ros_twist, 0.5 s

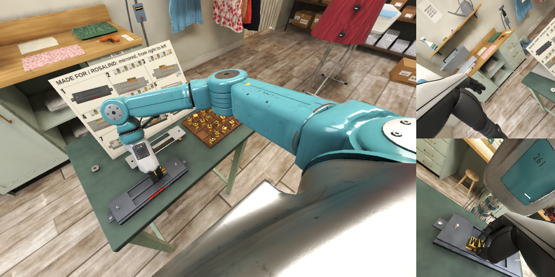R 410 -53 42, 6 2 -100, -99 15 -6, 11, tips 15 33 124, 24 60 126, 7 58 125. L 504 352 420, 0 0 -100, -100 0 0, 96, tips 15 12 123, 21 -106 124, 4 -106 125. Base. Head -38 52. Camera 120 -46 519, 49 -38 -79, -61 -79 0

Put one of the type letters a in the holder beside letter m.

right_twist: {linear: {x: 0.007, y: -0.004, z: -0.006}, angular: {x: -0.03, y: 0.24, z: 0.00}}
right_gripper: {position: 0.000}
right_thumb: {thumb_x: 0.000, thumb_y: 0.005, thumb_z: -0.001}
right_index: {index_x: 0.000, index_y: 0.000, index_z: 0.000}
right_middle: {middle_x: 0.000, middle_y: 0.000, middle_z: 0.000}
left_twist: {linear: {x: 0.000, y: 0.000, z: 0.000}, angular: {x: 0.00, y: 0.00, z: 0.00}}
left_gripper: {position: 0.096}
left_thumb: {thumb_x: 0.000, thumb_y: 0.000, thumb_z: 0.000}
left_index: {index_x: 0.000, index_y: 0.000, index_z: 0.000}
left_middle: {middle_x: 0.000, middle_y: 0.000, middle_z: 0.000}
cmd_vel: {linear: {x: 0.000, y: 0.000}, angular: {z: 0.000}}
head: {pan: 0.00, tilt: 0.00}
